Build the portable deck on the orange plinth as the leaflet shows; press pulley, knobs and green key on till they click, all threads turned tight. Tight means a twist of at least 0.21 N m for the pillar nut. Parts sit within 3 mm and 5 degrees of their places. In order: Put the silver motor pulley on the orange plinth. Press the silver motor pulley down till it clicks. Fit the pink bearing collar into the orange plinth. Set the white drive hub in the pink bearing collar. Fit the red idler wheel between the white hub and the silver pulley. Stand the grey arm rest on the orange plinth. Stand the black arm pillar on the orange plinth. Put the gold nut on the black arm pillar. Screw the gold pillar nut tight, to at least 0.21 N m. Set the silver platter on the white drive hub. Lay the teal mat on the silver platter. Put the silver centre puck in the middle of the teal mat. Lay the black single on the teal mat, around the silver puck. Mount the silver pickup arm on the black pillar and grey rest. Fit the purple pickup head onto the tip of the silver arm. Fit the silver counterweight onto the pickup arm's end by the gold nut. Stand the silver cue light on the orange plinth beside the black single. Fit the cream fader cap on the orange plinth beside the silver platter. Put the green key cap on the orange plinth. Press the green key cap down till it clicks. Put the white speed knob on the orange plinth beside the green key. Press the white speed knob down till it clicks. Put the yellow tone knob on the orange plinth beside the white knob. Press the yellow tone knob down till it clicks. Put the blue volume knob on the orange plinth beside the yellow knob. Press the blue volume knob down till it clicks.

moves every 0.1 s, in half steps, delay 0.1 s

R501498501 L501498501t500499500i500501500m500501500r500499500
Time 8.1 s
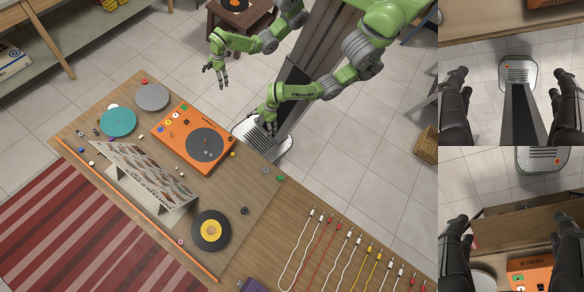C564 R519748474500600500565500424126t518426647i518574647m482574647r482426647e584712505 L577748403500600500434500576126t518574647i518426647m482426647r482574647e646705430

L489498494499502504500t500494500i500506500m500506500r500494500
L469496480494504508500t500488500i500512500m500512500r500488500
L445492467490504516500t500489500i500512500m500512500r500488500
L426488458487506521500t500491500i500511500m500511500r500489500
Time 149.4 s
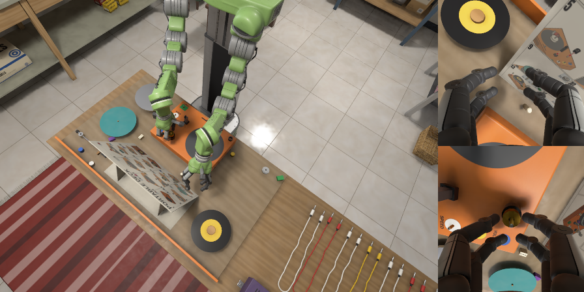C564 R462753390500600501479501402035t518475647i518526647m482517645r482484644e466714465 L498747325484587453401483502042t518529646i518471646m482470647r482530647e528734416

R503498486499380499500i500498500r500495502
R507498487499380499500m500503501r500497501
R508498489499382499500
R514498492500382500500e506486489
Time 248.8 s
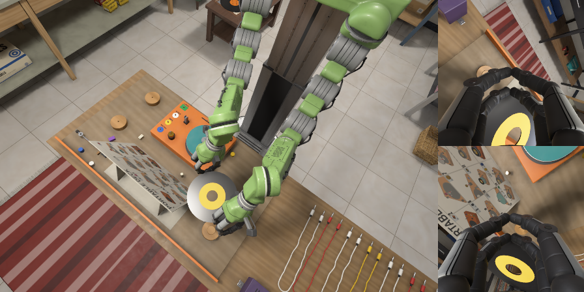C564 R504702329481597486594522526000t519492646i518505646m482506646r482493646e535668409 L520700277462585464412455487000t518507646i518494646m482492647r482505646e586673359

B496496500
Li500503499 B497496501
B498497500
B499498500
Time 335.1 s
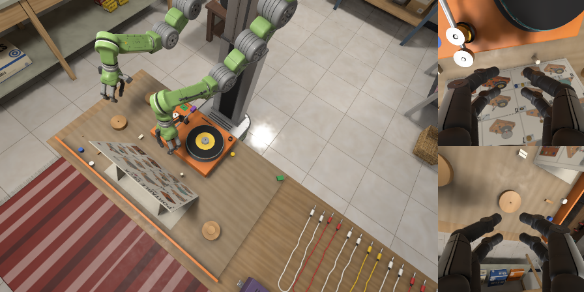C564 R403728421484597480474476406026t518478647i518521647m482521647r482478647e458698489 L468740364501597476570482431036t519526647i518474647m482475647r482525646e524697430

L525512463484466510500
L525514463483466511500
L525518466483468511500
L523518466482468513500
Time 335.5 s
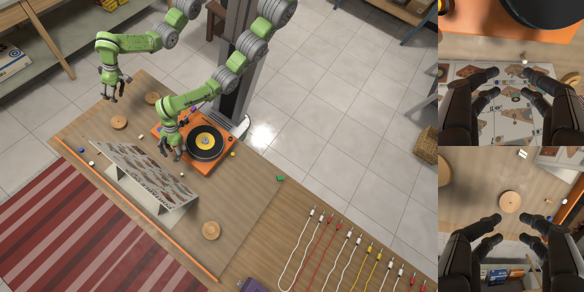C564 R403728421484597480474476406026t518478647i518521647m482521647r482478647e458698489 L473743355501593464587481455036t519526647i518474647m482475647r482525646e528701430

L523520466483468514500
L523524469484468516500
L521524470484468516500
L521528470483468517500
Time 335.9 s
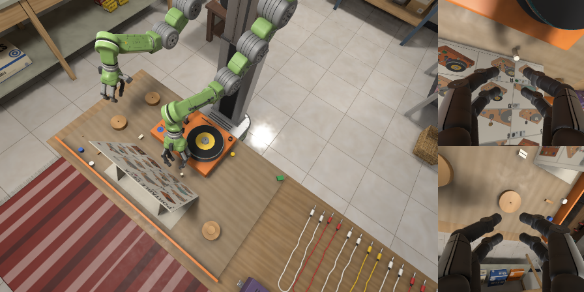C564 R403728421484597480474476406026t518478647i518521647m482521647r482478647e458698489 L477748349501589455596486475036t519526647i518474647m482475647r482525646e530704430

L521528470482470518500
L521530473483472517500
L518526476484474516500
L511518486489482511500
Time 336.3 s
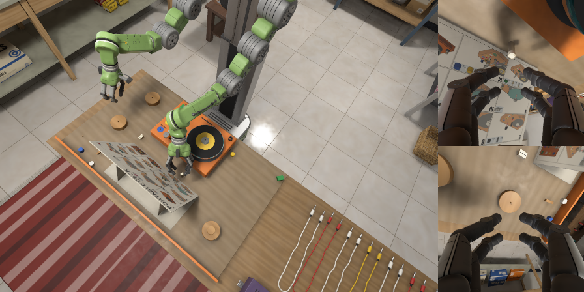C564 R403728421484597480474476406026t518478647i518521647m482521647r482478647e458698489 L481753342502584446600496497035t519526647i518474647m482475647r482525646e533707432

hold
hold
hold
hold
hold
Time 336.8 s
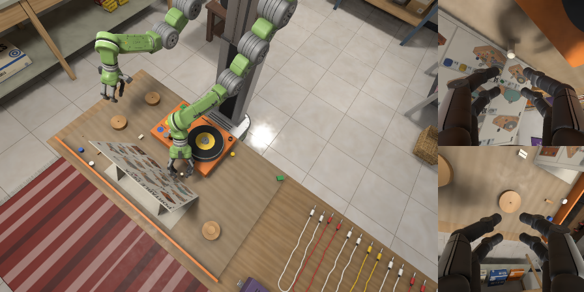C564 R403728421484597480474476406026t518478647i518521647m482521647r482478647e458698489 L482755341502582443600500503035t519526647i518474647m482475647r482525646e534708432

R504498501 L501496501
R506498500
hold
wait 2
L500508503501490501500t500495500i500505500m500505500r500496500
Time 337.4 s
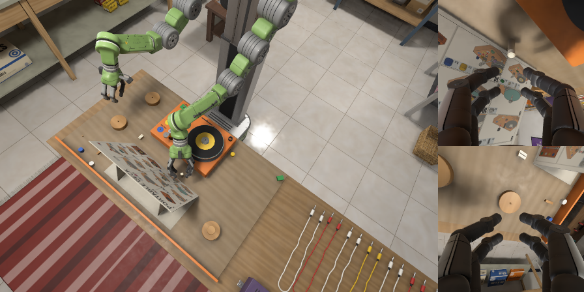C564 R404728421484597480474476406026t518478647i518521647m482521647r482478647e459698489 L482755340502582443600499503035t519526647i518474647m482475647r482525646e534708432

L501520501501480501500
L501526501500476500500i500505500m500504500r500496500
L501528501500478500500t500495499i500507498m500508498r500492498
L501530501499486501500t500499500i500501500m500501500r500499500
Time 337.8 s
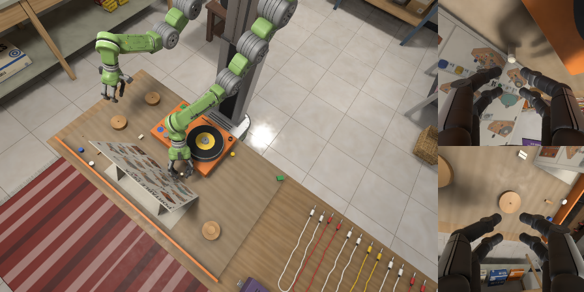C564 R404728421484597480474476406026t518478647i518521647m482521647r482478647e459698489 L482759340508582444599500514027t519521647i518478647m482479647r482521646e531705431

L504534501m500499500
L504530504
L504520504t500501500
L503510503
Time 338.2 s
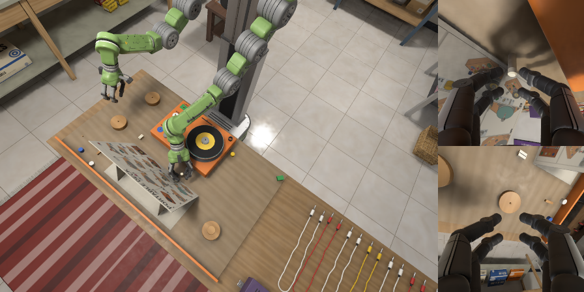C564 R403728421484597480474476406026t518478647i518521647m482521647r482478647e459698489 L482765340511582444598500520024t519520646i518480646m482480646r482520646e530703430

hold
hold
hold
L503498503t500496500i500505500m500505500r500496500
hold
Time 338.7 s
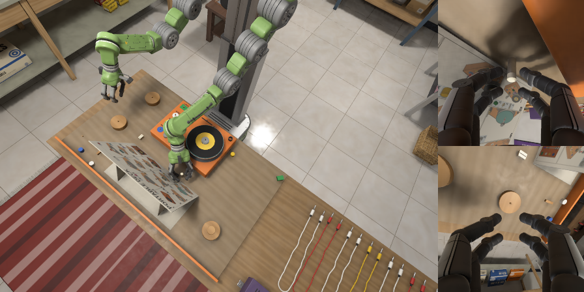C564 R404728421484597480474476406026t518478647i518521647m482521647r482478647e459698489 L482767340511582444598500520025t519520646i518480646m482480646r482520646e530703430

Lt500496500i500505500r500495500
L503498503t500496500i500505500m500505500r500495500
Lt500496500m500504500r500496500
Lt500496499i500507498m500507498r500494498
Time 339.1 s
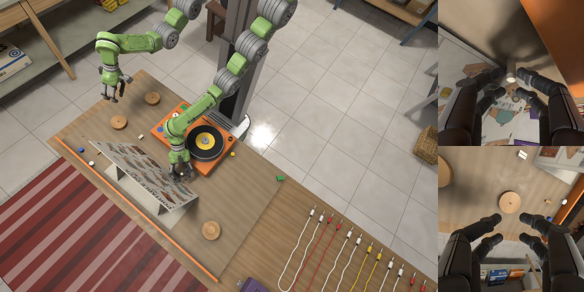C564 R404728421484597480474476406026t518478647i518521647m482521647r482478647e459698489 L482767341511582444598500520015t519516646i518485647m482485647r482515646e530704430

Lt500490495i500516493m500515493r500485493
Lt500484492i500525487m500523488r500477488
L501488501i500523489m500518491r500482491
L503470503t500484493i500523488m500516492r500484492
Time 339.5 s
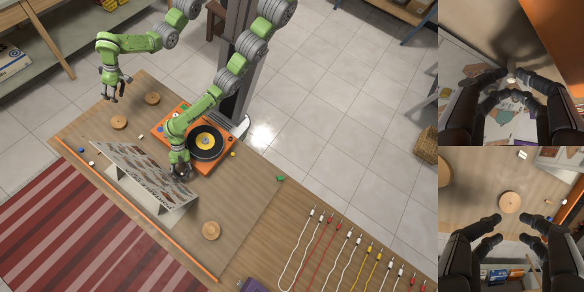C564 R404728421484597480474476406026t518478647i518521647m482521647r482478647e459698489 L482767341511582444598500520009t519513645i518488646m482494643r482506643e530704430

L504446504501496501500
L508428506504486501500i500523489
L520414514504478501500t500485493i500522489m500515492r500485492
L537410528504472501500i500521490m500514493r500486493
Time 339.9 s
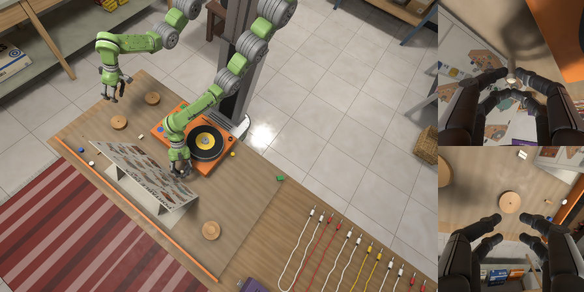C564 R404728421484597480474476406026t518478647i518521647m482521647r482478647e459698489 L483758341512583445597501523008t519512646i518489646m482495643r482506643e530704430

L558420547506468500500t500486494m500513494r500487494
L574434557506466500500i500520491
L585456565504464499500r500488494
L591474568504464499500t500487494i500519491m500512494
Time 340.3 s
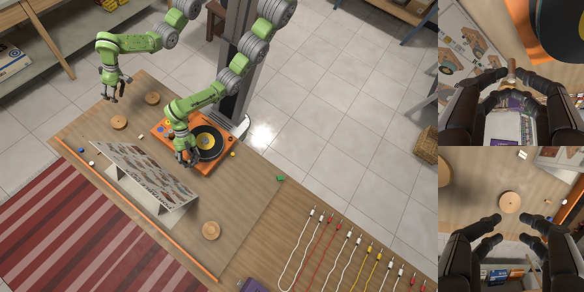C564 R403728421484597480474476406026t518478647i518521647m482521647r482478647e459698489 L495741351522585452589502545008t519512646i518488646m482495643r482506643e535708435

L593486571503464497500t500488495i500518492m500511495r500489495
L593494571503464497500i500517492m500510495r500490495
L595498572501464496500t500489495
L595502572500464494500i500516493m500509496r500491496
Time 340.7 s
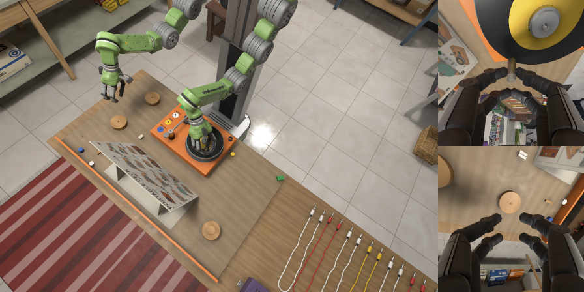C564 R404728421484597480474476406026t518478647i518521647m482521647r482478647e458698489 L512738364532585459578501562008t519513646i518488646m482495643r482506643e542713441

L592504572499466496500
L591508571497466494500i500515493m500508496r500492496
L583514564499468493500
Re499500499 L572526555499472493500t500490496i500515494e544486544
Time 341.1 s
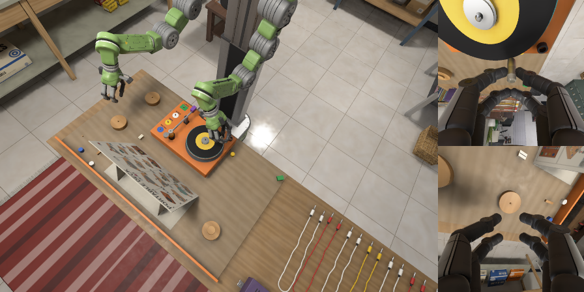C564 R404728421484597480474476406026t518478647i518521647m482521647r482478647e458698489 L530739378542584466562501579008t519513646i518488646m482494644r482506643e553717451

L555536541499478496500e534496534
L534544525499486496500e521508521
L517538511500492497500e510510510
L504520504e503504503
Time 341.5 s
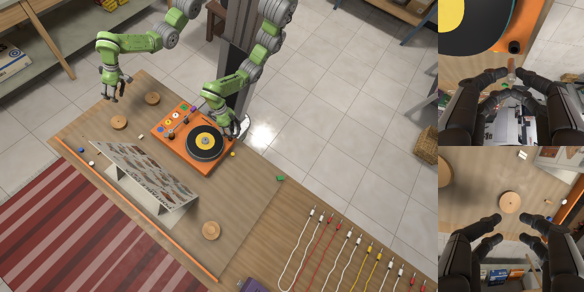C564 R404728421484597480474476406026t518478647i518521647m482521647r482478647e458699489 L542745387549582472549501587009t519513646i518488646m482494644r482506643e560717459

Li500514494m500507497r500493497e499500499
hold
L503498503
Lt500491496i500513494
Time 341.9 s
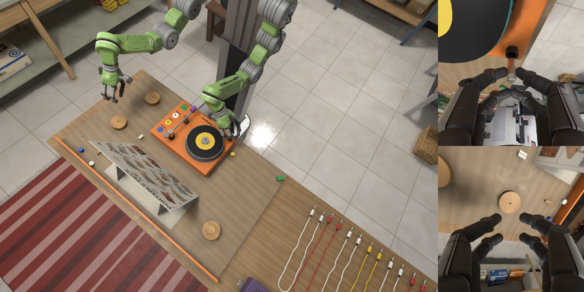C564 R404728421484597480474476406026t518478647i518521647m482521647r482478647e458699489 L542748387550582473548500588009t519513646i518488646m482494644r482506643e561717460

Lr500494497
L501500501m500506497
Lm500507497
hold
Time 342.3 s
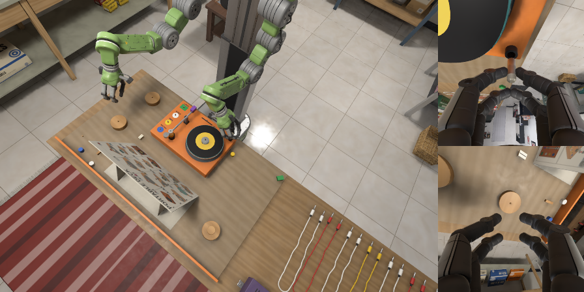C564 R404728421484597480474476406026t518478647i518521647m482521647r482478647e458699489 L542748387550582473548500588009t519513646i518488646m482494644r482506644e561717460

Lt500490496i500514494r500492497
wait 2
L499502501
L497506503
L497510503t500491496i500513495r500494497
L500510503
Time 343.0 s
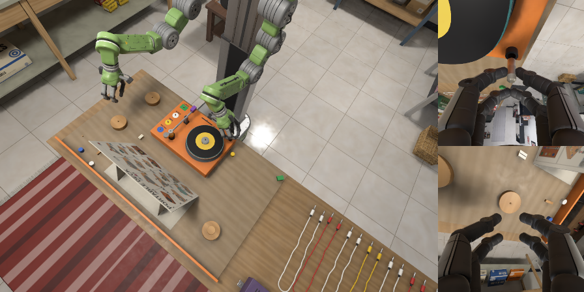C564 R404728421484597480474476406026t518478647i518521647m482521647r482478647e458699489 L542749387550582473548500588009t519513646i518488646m482494644r482506644e561718460

L501508501
L501510501i500512495m500506497
L501510501
L501508501
